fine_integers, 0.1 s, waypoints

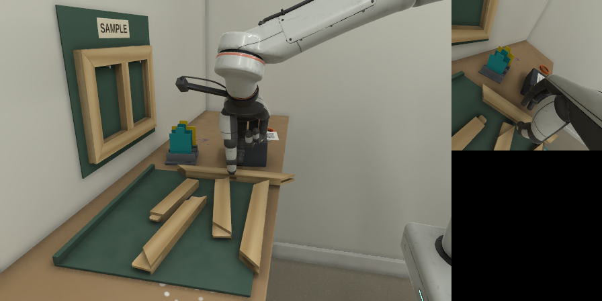R 600 -42 854, 2 -2 -100, 17 -99 2, 41, tips 21 35 176, 34 97 178, 9 98 178, -14 57 94, -30 55 85. Base. Camera 399 649 1148, 29 -89 -35, -95 -31 2
59984,-4213,85406,31078,2663,229,4105,2107,3525,17645,3397,9740,17794,938,9780,17768,-1389,5716,9404,-2987,5536,8501,0,0,0

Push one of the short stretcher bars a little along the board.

59860,-4339,85291,31034,2512,101,4107,2125,3489,17649,3398,9734,17795,847,9720,17798,-1394,5722,9421,-3004,5583,8431,2,-1,0
